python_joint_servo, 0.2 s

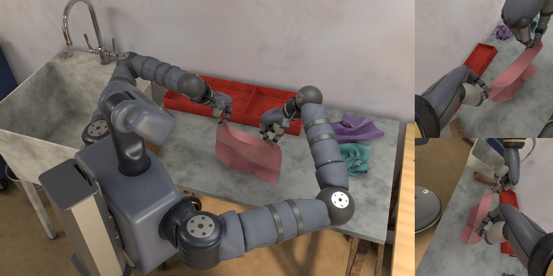R joints 87 27 -70 87 112 -83 -43, 502 -25 202, 0 -2 -100, -25 97 -2, 0, tips 16 41 123, 18 55 124, 6 45 62, -10 43 56, -22 42 51. L joints 98 47 -78 132 69 -98 85, 445 143 205, -1 0 -100, -100 -7 1, 0, tips 15 -40 123, 16 -55 124, 6 -45 63, -10 -43 56, -22 -42 51. Torso joints 607. Base. Camera -229 -694 1141, 43 59 -68, 77 -63 -6
right.servo_j([1.524, 0.472, -1.215, 1.513, 1.947, -1.455, -0.750])
right.gripper.move(0.000)
right.move_thumb(0.016, 0.041, 0.123)
right.move_index(0.018, 0.055, 0.124)
right.move_middle(0.006, 0.045, 0.062)
right.move_ring(-0.010, 0.043, 0.056)
right.move_little(-0.022, 0.042, 0.051)
left.servo_j([1.710, 0.825, -1.358, 2.305, 1.211, -1.711, 1.480])
left.gripper.move(0.000)
left.move_thumb(0.015, -0.040, 0.123)
left.move_index(0.016, -0.055, 0.124)
left.move_middle(0.006, -0.045, 0.063)
left.move_ring(-0.010, -0.043, 0.056)
left.move_little(-0.022, -0.042, 0.051)
torso.move(0.607)
base.move(0.000, 0.000, 0.000)

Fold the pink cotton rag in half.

right.servo_j([1.512, 0.457, -1.231, 1.483, 1.923, -1.424, -0.759])
right.move_thumb(0.017, 0.055, 0.117)
right.move_index(0.019, 0.041, 0.118)
right.move_ring(-0.010, 0.043, 0.055)
right.move_little(-0.021, 0.042, 0.051)
left.servo_j([1.678, 0.841, -1.378, 2.286, 1.163, -1.676, 1.449])
left.move_thumb(0.019, -0.069, 0.109)
left.move_index(0.022, -0.027, 0.109)
left.move_ring(-0.010, -0.042, 0.056)
left.move_little(-0.021, -0.041, 0.051)
